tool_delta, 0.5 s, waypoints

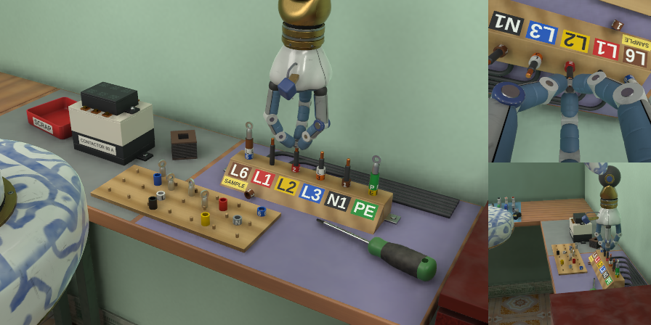R 84 435 870, 0 100 0, -69 0 73, 7, tips 0 -11 146, 10 6 146, -11 6 145. Base. Camera 1243, 0 48 88, 100 -1 0

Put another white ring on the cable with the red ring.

R501501528501501499493t500511494i485492491m515492491 B500500500
